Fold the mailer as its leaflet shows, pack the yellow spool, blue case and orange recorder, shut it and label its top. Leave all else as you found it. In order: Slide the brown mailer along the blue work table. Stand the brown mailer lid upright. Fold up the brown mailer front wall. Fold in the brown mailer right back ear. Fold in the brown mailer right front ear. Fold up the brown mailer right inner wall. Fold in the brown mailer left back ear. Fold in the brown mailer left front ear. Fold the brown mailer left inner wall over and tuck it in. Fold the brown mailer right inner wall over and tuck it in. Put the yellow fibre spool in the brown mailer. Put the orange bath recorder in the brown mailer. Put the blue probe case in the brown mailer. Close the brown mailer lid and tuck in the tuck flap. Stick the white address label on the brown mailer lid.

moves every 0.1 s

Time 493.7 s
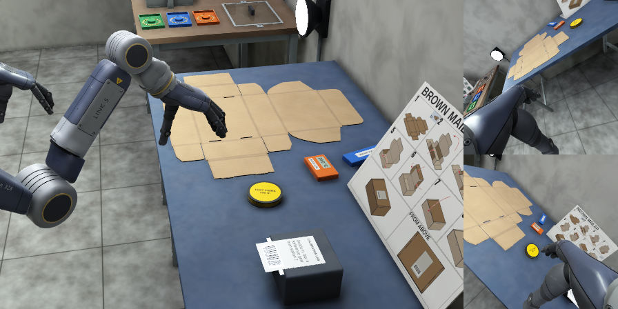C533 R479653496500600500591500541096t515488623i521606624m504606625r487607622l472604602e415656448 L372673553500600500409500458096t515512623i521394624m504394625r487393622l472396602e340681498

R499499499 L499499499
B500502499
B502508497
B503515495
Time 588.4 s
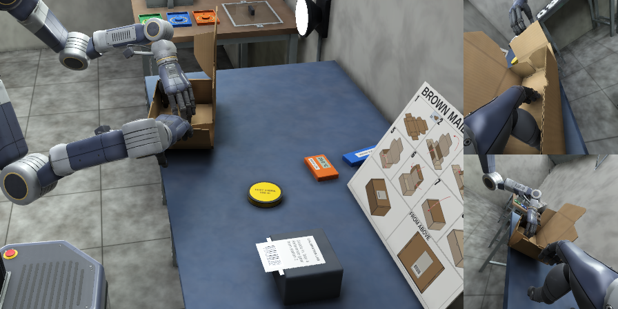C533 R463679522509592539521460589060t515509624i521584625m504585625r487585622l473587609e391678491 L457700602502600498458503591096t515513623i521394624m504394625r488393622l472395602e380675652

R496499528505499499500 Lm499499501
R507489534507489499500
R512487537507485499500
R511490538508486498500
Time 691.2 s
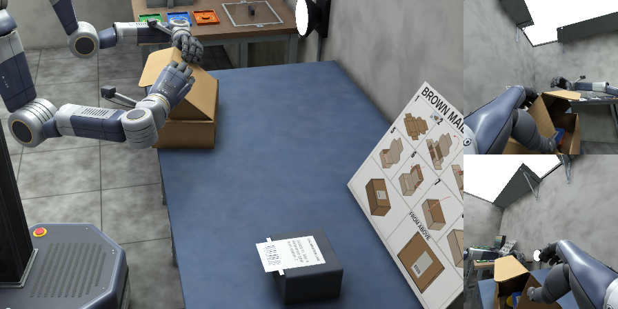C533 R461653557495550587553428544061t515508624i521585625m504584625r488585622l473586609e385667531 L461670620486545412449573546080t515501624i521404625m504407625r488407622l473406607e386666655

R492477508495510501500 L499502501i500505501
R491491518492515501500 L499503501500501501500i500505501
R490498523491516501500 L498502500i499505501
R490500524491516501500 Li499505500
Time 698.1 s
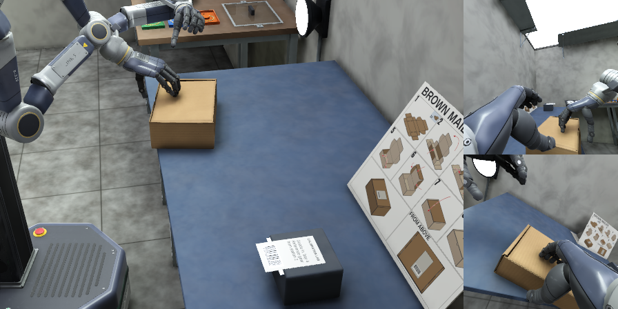C533 R449683602520598510598480498073t515503625i521590625m504593625r487591622l473590609e373670537 L461658644484545412449573546077t514499625i521407626m503408625r488407622l473406607e394661664

R491471500501500497500m500495500l499503499
R482460500500500493500m500499500
R474460500499500490500m500502500
R481475499500500493500
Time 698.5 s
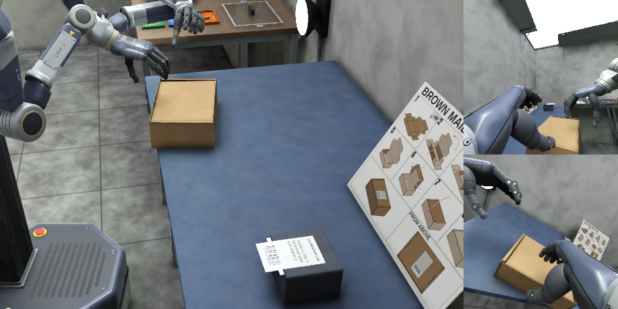C533 R442668603529595510596471498071t515503625i521590626m504589625r487591622l473591609e373670538 L462658644484545412449573546077t514499625i521407626m503408625r488407622l473406607e394661664

R493491499
hold
hold
hold
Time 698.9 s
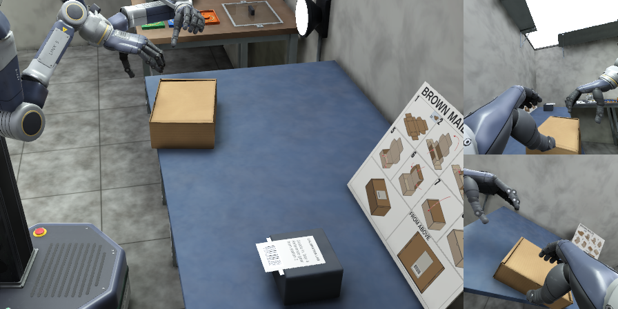C533 R441666603531595510595469498072t515503625i521590626m504590625r487591622l473591609e373670538 L462658644484545412449573546077t514499625i521407626m503408625r488407622l473406607e394661664

hold
R498499499 L498499499
R498499499 L498498499
hold
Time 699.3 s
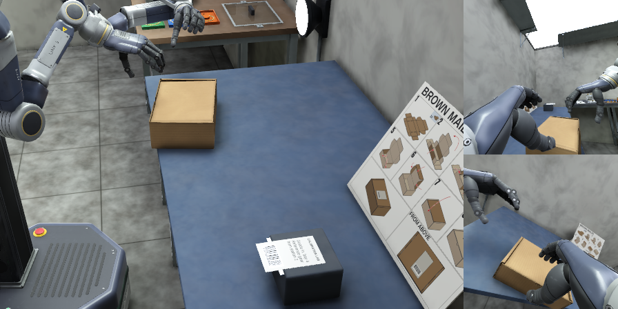C533 R441666602531595510595469498072t515503625i521590626m504590625r487591622l473591609e373670538 L461658644484545412449573546077t514499625i521407626m503408625r488407622l473406607e394661664

hold
hold
R501501479499500502500 L497501476504494497500t501493500i500506500m501508500r500507500l500513502
R504503458498500505500 L495501452509487495500t501489500i500510500m501512500r500511500l500517502
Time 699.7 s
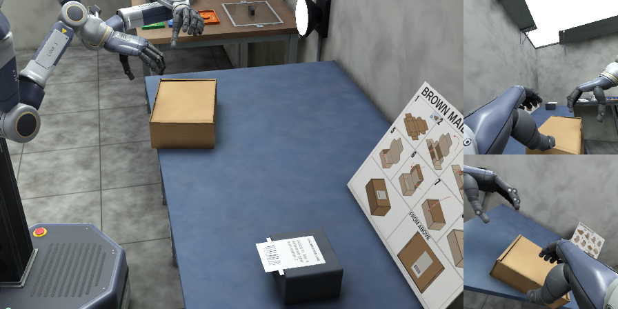C533 R442667597528596509596472499072t515503625i521590626m504590625r488591622l473591609e370670537 L462658637491549413448572546069t515495625i521411626m504412625r488411622l473414609e391663661

R505503448498500507500 L493500442511484494500t500489500i500510500m500512500r500511500l500514501
R505502448498500507500 L493499443510484494500t500490500i500510500m500512500r500511500l500509500
R506503451498500506500 L495501445510485494500t500490500i500511500m500511500r500512500l500504500
R507504452497499506500 L496502445510485494500t500491500i500511500m500505500r500505499l500503500
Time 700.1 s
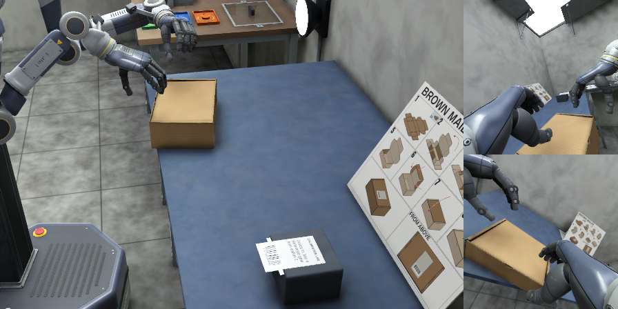C533 R444668575518598506598482500072t515503625i521590626m504590625r488591622l473591609e357670537 L460659613514562423444569545041t515482625i521425626m504427625r488426622l473426609e373670649

R507504452497499507500 L496502445510484494500t500497500m500504500r500505499
R506503451498500507500 L495501444510484494500t500496500
R506503451498500507500 L494501444510484494500t500497499i500502499
R505503453497500506500 L495502446510485494500t501492499i500504499m500503500
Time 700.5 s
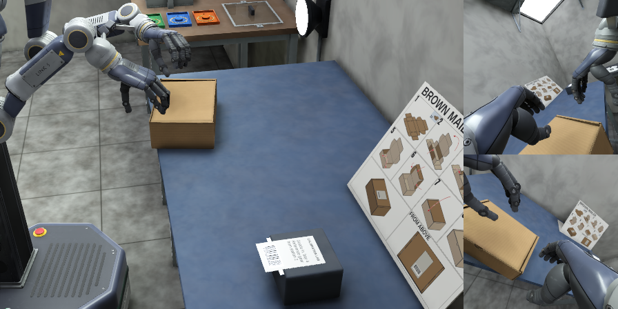C533 R447670553507600503600493501072t515503625i521590626m504590625r487591622l473591609e358670540 L460660589536571440439567542032t515477624i520431625m504430625r488429621l473427609e357670645

R504503461497500505500 L496501455508488494500t500499500i501499500m499500500
R504502471498500504500 L497500466506490495500m500499500
R503501475499500504500 L497501471505491497500i500498500
R502501478499500503500 L497501471505492497500
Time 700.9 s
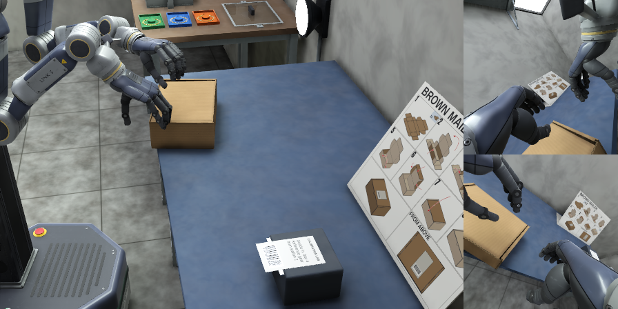C533 R448671540501600501600499501072t515503625i521590626m504590625r487591622l473591608e364670539 L459661575548574453437567539032t515476624i521430625m504429625r488429621l473427609e357670648

R501501487 L497502471506493497500
L497501472506493497500
L498501473505492497500
L499500476504492496500
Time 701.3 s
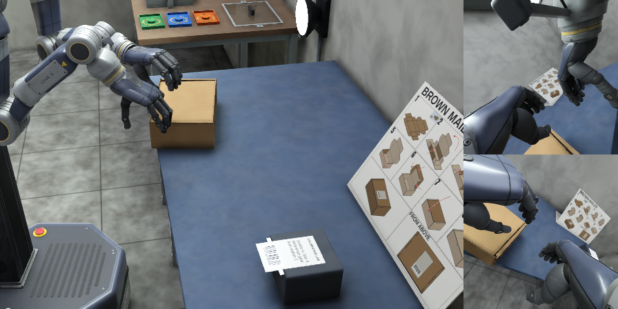C533 R449671538500600500600500501072t515503625i521590626m504590625r487591622l473591608e365670538 L459662562556575464435566538032t515477624i521430625m504429625r488429621l473427609e366670647

R499499501 L499499487502495497500
L499499497
hold
hold
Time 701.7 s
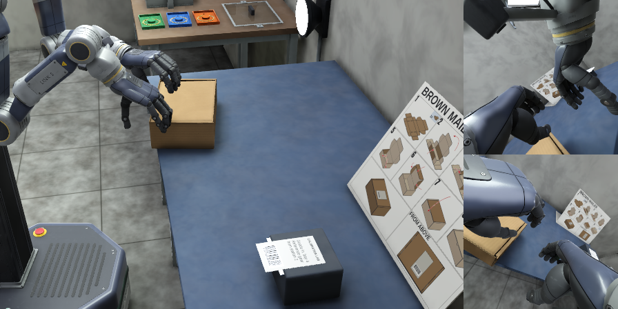C533 R449671538501600500600499501072t515503625i521590626m504590625r487591622l473591609e365670538 L459661560558574467436567537032t515477624i521430625m504429625r488429621l473427609e369670646

hold
hold
L500500501
R500500501 L500500502
hold
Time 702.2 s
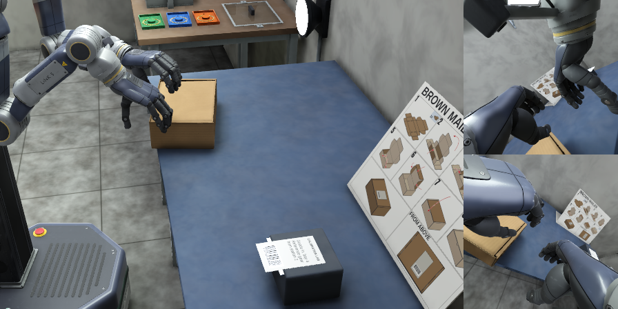C533 R449671538501600500600499501072t515503625i521590626m504590625r487591622l473591609e365670538 L459662561558574467436567537032t515477624i521430625m504429625r488429621l473427609e369670646

R499499501
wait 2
B501498500
B504492499
B507484499
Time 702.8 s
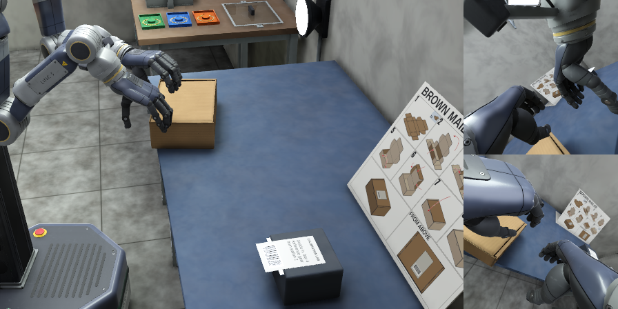C533 R449671537501600500600499501072t515503625i521590626m504590625r488591622l473591609e365670537 L459661560558574467436567537032t515477624i521430625m504429625r488429621l473427609e370670645

B511475498
R500501497 B515466497
B519459496
B522453496
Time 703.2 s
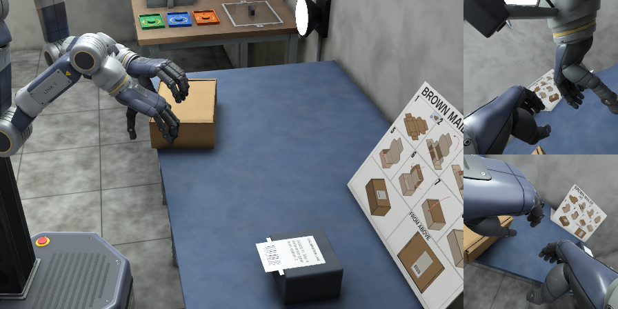C533 R455671522501600500600499500072t515503625i521590626m504590625r487591622l473591609e371670523 L465662545558574466436567537032t515477624i521430625m504429625r488429621l473427609e376670631

B524448496
B526443496
B527440495
B528438495
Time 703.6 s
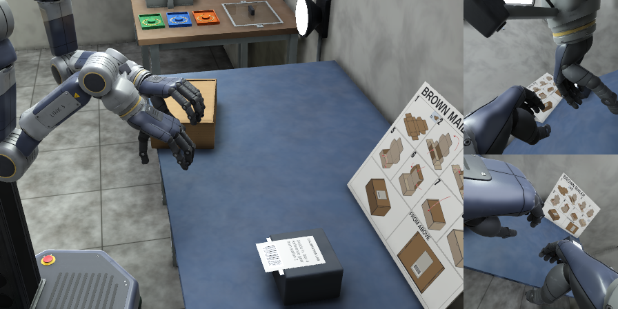C533 R466671497501600500600499499072t515503625i521590626m504590625r487591622l473591609e381670498 L476662519557574465436567538032t515477624i521430625m504429625r488429621l473427609e388670606

B528438495
B528438495
B527440495
B526442495
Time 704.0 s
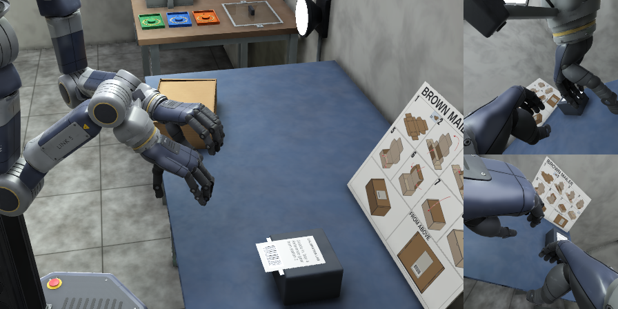C533 R476671467500600500600500497072t515503625i521590626m504590625r487591622l473591608e392670471 L488662489557574465437567539032t515477624i521430625m504429625r488429621l473427609e401670579

B524446495
B522452496
B520459497
B516465497
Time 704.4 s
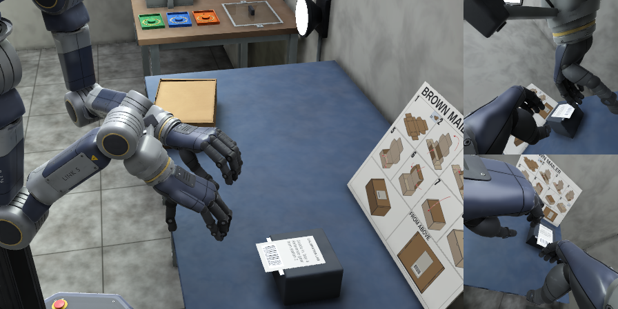C533 R485671444501600501600500496072t515503625i521590626m504590625r487591622l473591609e401670449 L496662466556574464437567540032t515477624i521430625m504429625r488429621l473427609e410670557

B512472498
B509481498
B505490499
hold
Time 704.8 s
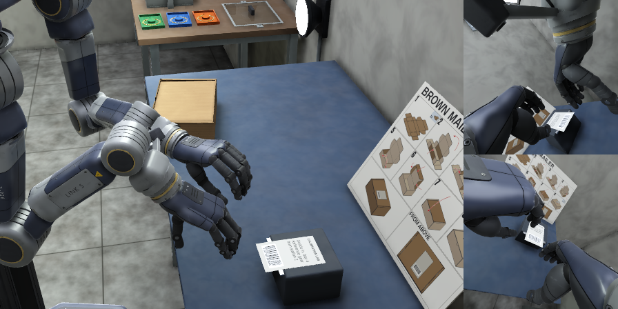C533 R488671434500600501600500495072t515503625i521590626m504590625r487591622l473591609e404670439 L500662456556574464438567541032t515477624i521430625m504429625r488429621l473427609e414670547

hold
hold
hold
hold
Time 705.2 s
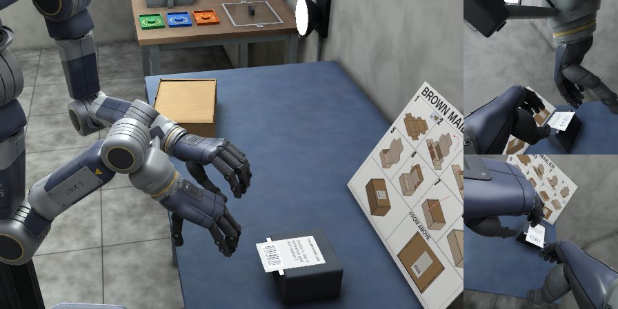C533 R488671435501600500600499496072t515503625i521590626m504590625r487591622l473591609e404670440 L499661457556574464438567540032t515477624i521430625m504429625r488429621l473427609e414670547

hold
hold
hold
R498497497 L500509500497500496500
